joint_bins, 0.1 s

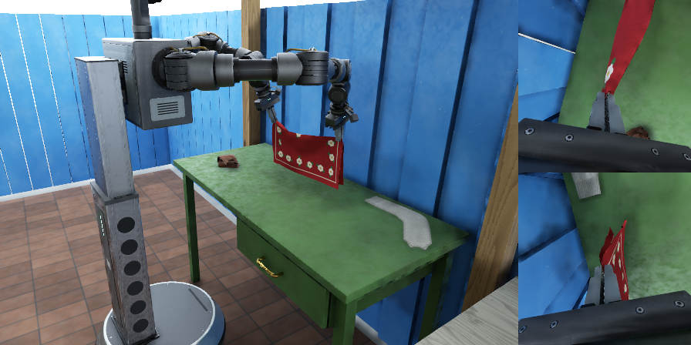R joints 93 42 -100 74 -61 4 28, 675 -346 1041, 31 19 -93, -94 -6 -32, 3. L joints 99 8 -112 78 -56 -2 73, 653 44 1040, 33 -16 -93, -95 -5 -32, 3. Torso joints 840. Base. Camera -411 -1321 1448, 54 76 -36, 81 -58 0

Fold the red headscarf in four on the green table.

128 128 128 128 128 128 128 11 128 128 128 128 128 128 128 10 128 128 128 128
